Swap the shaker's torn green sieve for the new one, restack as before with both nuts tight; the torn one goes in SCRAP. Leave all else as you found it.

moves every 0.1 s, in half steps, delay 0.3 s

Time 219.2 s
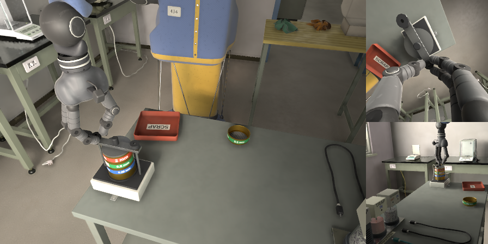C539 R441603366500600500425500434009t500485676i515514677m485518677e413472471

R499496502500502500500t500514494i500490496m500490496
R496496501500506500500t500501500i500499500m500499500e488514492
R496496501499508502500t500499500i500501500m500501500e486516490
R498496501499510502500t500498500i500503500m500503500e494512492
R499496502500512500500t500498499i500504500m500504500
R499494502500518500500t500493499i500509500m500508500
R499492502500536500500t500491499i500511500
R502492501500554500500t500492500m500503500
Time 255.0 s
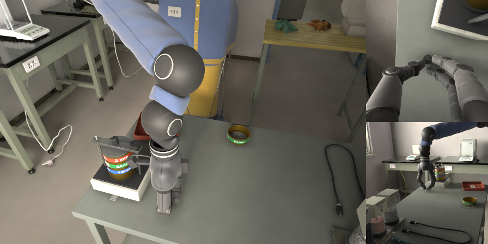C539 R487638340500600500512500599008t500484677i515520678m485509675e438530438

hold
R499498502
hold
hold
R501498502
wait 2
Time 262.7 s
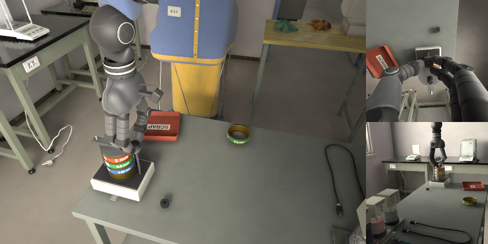C539 R466603359500600500458500409015t500481677i515521678m485517678e411498454

R502498501500498500500t500526487i500482493m500483492
R502498499500484500500t500526487i500481493m500482493
R503498497499466502500i500481493
R503496497499436502500t500526487e522484505
R502496499498410499500i500481493m500485494
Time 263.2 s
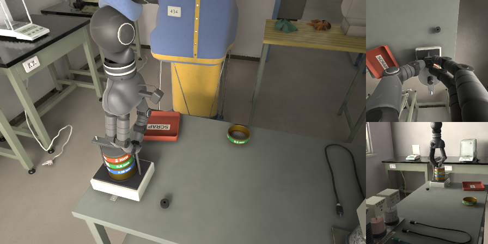C539 R466604359500600500460500408010t500485676i515519677m485514677e411497454

R502496499500398500500e524472510
R502496499500394500500
R504498499500392500500e532470512
R504496499498390499500
R504496499500390500500e536470511
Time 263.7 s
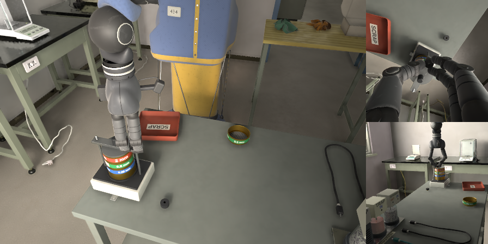C539 R465603359500600500531500405009t500485676i515519677m485513677e416490457

R506498500500392500500
R506496502500392500500e540472512
R506496502500392500500
R507496504500394500500
R505498504500396500500
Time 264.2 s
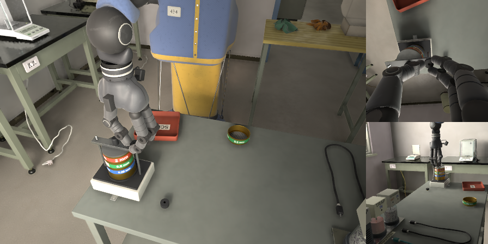C539 R465603358500600500597500477009t500485676i515519677m485513677e425480461

R505498506500400500500
R505496506500404500500e511500499
R505498506500406500500e498508493
R503498505501406498500e498508493
R502498507500406500500e502508494
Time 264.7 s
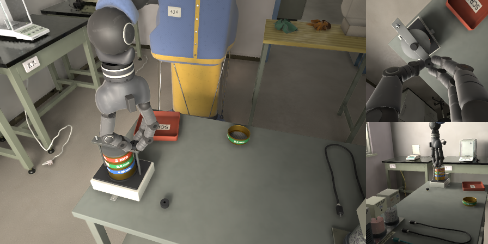C539 R465603357499600500574500567009t500485676i515519677m485513677e433475464

R502498507500406500500e502508494
R502498507500406500500e502508494
R500498506500406500500e502508494
R500496506500408500500e502508494
R498498506500408500500e502508494
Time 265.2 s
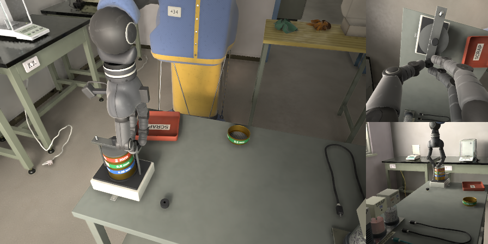C539 R467603357500600500494500600009t500484676i515519677m485513677e433475464

R498498506500406500500e502508494
R497496503499406502500e502506494
R497498503499408502500e502506494
R497498503500408500500e501506496
R497496503500406500500e501506496
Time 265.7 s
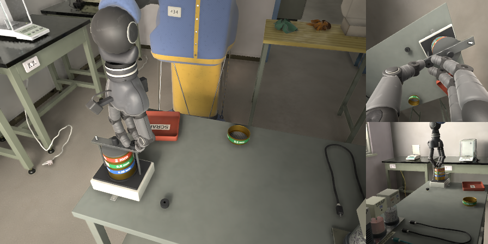C539 R467603357500600500419500559009t500484676i515519677m485513677e434475464

R498496501500406500500e499506496
R498496501500406500500e500508494
R498496501500406500500e499506496
R498496499498424499500e501506496
R499496498498462501500
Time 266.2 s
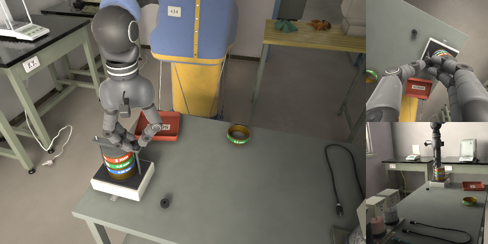C539 R467603359500600500403500475009t500485676i515519677m485513677e433474464

hold
hold
R502498501
hold
Ri500480492m500486493
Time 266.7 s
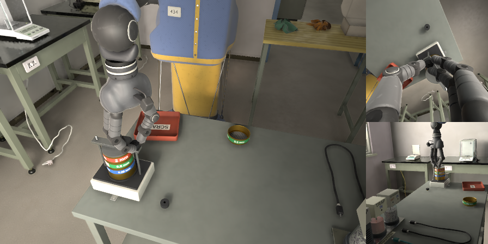C539 R467603359500600500423500437009t500484676i515519677m485513677e434474465

hold
R502498501
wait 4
R502496499500502500500t500514494i500489496m500493497
R501496496500504500500t500499500i500499500m500499500
R502496494500504500500t500499500i500501500m500501500e496518486
R503496497500506500500t500498500i500503500m500502500e492520485
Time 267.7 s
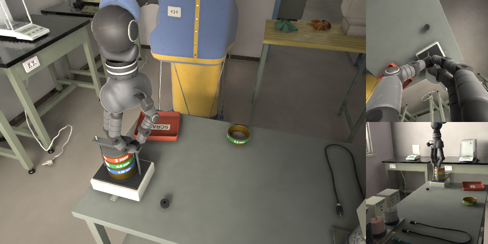C539 R467603359500600500422500437009t500484676i515519677m485513677e433474465

R503496497500512500500t500498499i500505500m500504499
R502494499500518500500t500492499i500510500m500510500
R504492499500534500500t500491500i500508501m500512501
R504492499500552500500t500493500i500503500m500512501
R502494499500576500500t500498500i500499500m500505501
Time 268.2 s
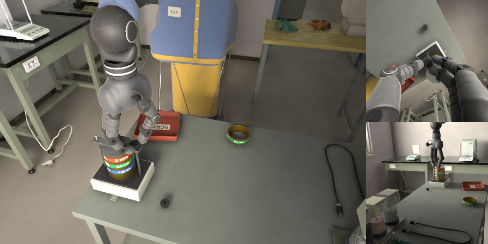C539 R466603358500600500416500445020t500479676i515524677m485518677e431476464

R501494498499596502500i500498500m500501500
R502494499500602500500m500498500
R504496499500602500500
R502494499502604501500
R500494500502604501500
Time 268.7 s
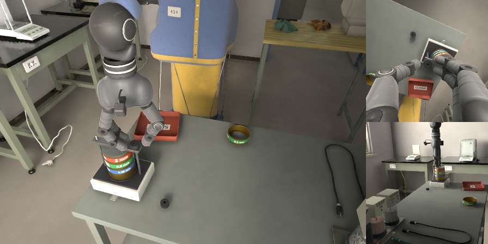C539 R467602357500600500402500518032t500472676i515527678m485527678e423482460

R500498500501602502500
R500498500500604500500
R502498501500604500500
R499496502502602501500e491536483
R499498502502600501500
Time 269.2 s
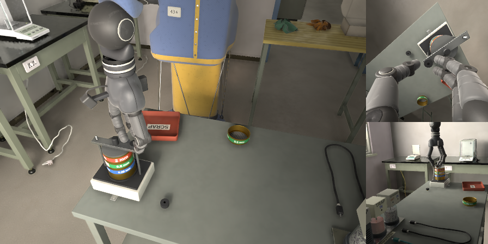C539 R466601357500600500462500592031t500473676i515526678m485526678e416492456

R499498502499600502500
R499500502500600500500
R501498502502598501500
R501498504502598501500e498530487
R503498505500598500500
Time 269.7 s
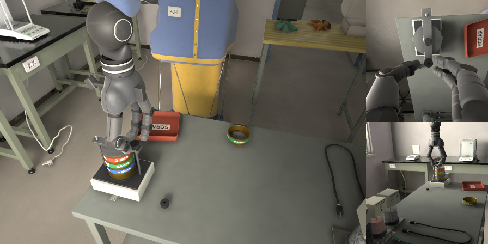C539 R466601357500600499555500584031t500473676i515526678m485526678e410501453

R501498504500598500500
R501500504502596501500e503520490
R503502503502594501500e506510495
R505500504500594500500e503506497
R503500505500594500500e501508496
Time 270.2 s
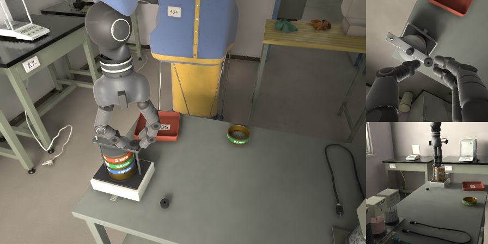C539 R465602358500600500600500505031t500473676i515526678m485526678e407507451

R503500505500594500500e504508495
R503500503500594500500e504508495
R503500503500594500500e506506494
R505500504500594500500t500503500i500498500m500498500e504508495
R505500504500594500500t500504500i500496500m500496500e504510495
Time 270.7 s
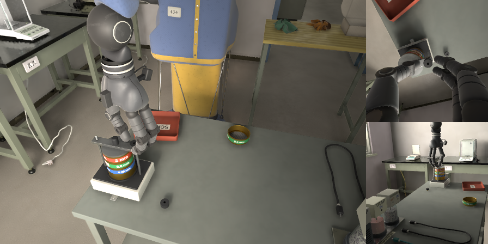C539 R465602358500600500566500425031t500473676i515526678m485526678e407508451

R503500503500594500500t500504500e506508494
R504500501500584500500t500504500i500496500m500496500e511494499
R506500502500572500500t500504500i500496500m500496500e517476505
R506498502500552500500t500504500i500496500e517476505
R502498501500530500500t500504500i500496500m500496500e511486504
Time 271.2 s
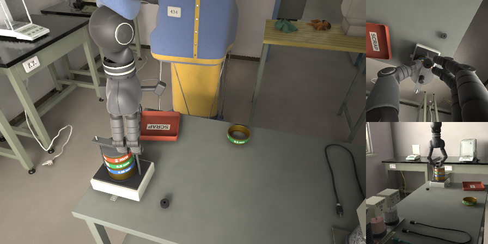C539 R466603358500600500485500401023t500477676i515523678m485522678e407507451

R499498502500514500500t500504500i500496500m500496500
Rt500499500i500496500
Ri500496500m500501500
R502498501t500505498i500498499m500498499
Rt500511497i500495498m500494498
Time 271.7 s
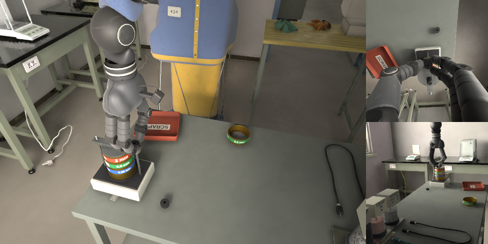C539 R466603358500600500458500409015t500480677i515517678m485518678e410503452

Rt500512497m500493498
Rt500507498i500497499m500496499
R502498501500490500500t500508497i500495498m500495498e508494502
R501498502500474500500t500510496i500494498m500493498e511484505
R501496502500446500500t500512495i500493497m500492497
R499496502498418499500t500512495i500492497m500491497e515478507
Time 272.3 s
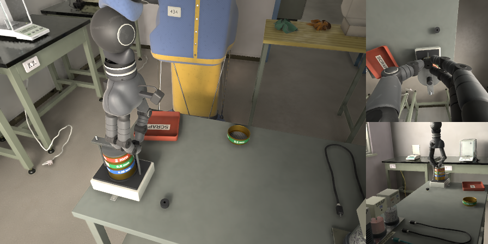C539 R466603358500600500461500408013t500482677i515517678m485517678e410502452

R499498502498402499500t500513495i500491497
R499496502500398500500i500491497e522472509
R500496500500398500500
R500496500498396499500m500491496e528468511
R500496500498394499500
